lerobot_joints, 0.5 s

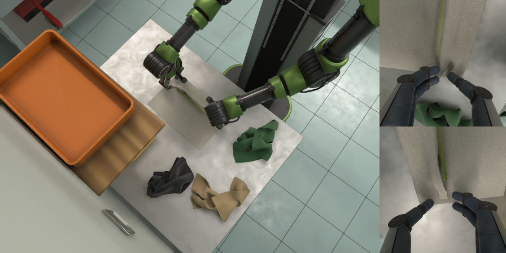R joints 3 -6 80 0 -110 -1, 341 -236 848, 6 0 -100, 100 -4 6, 35, tips 0 -26 146, 12 26 147, -12 26 146. L joints -30 1 72 19 -105 32, 338 35 848, 5 0 -100, -100 -3 -5, 14, tips 0 18 145, 12 -13 146, -12 -13 146. Torso joints 842. Base. Camera 729 210 2141, -21 -19 -96, -66 75 0
{"right_j1.pos": 3.2, "right_j2.pos": -6.0, "right_j3.pos": 79.8, "right_j4.pos": -0.3, "right_j5.pos": -110.5, "right_j6.pos": -0.7, "right_grip.pos": 28, "right_thumb_x.pos": 0.0, "right_thumb_y.pos": -26.1, "right_thumb_z.pos": 146.0, "right_index_x.pos": 11.5, "right_index_y.pos": 25.8, "right_index_z.pos": 146.7, "right_middle_x.pos": -11.5, "right_middle_y.pos": 25.9, "right_middle_z.pos": 146.5, "left_j1.pos": -30.2, "left_j2.pos": 1.4, "left_j3.pos": 71.9, "left_j4.pos": 19.4, "left_j5.pos": -104.7, "left_j6.pos": 31.8, "left_grip.pos": 11, "left_thumb_x.pos": 0.0, "left_thumb_y.pos": 17.7, "left_thumb_z.pos": 145.2, "left_index_x.pos": 11.5, "left_index_y.pos": -13.2, "left_index_z.pos": 146.1, "left_middle_x.pos": -11.5, "left_middle_y.pos": -13.4, "left_middle_z.pos": 146.4, "t1.pos": 842.1, "forward.pos": 0.0, "left.pos": 0.0, "turn_left.pos": 0.0}

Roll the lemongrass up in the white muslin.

{"right_j1.pos": 3.0, "right_j2.pos": -12.3, "right_j3.pos": 91.2, "right_j4.pos": -1.5, "right_j5.pos": -108.9, "right_j6.pos": -3.1, "right_grip.pos": 29, "right_thumb_x.pos": 0.0, "right_thumb_y.pos": -27.2, "right_thumb_z.pos": 146.0, "right_index_x.pos": 11.5, "right_index_y.pos": 25.9, "right_index_z.pos": 146.7, "right_middle_x.pos": -11.5, "right_middle_y.pos": 25.7, "right_middle_z.pos": 146.3, "left_j1.pos": -32.9, "left_j2.pos": -4.5, "left_j3.pos": 83.9, "left_j4.pos": 16.6, "left_j5.pos": -104.5, "left_j6.pos": 33.7, "left_grip.pos": 29, "left_thumb_x.pos": 0.0, "left_thumb_y.pos": 27.8, "left_thumb_z.pos": 145.2, "left_index_x.pos": 11.5, "left_index_y.pos": -25.2, "left_index_z.pos": 146.1, "left_middle_x.pos": -11.5, "left_middle_y.pos": -25.4, "left_middle_z.pos": 146.4, "t1.pos": 842.3, "forward.pos": 0.1, "left.pos": 0.0, "turn_left.pos": 0.0}
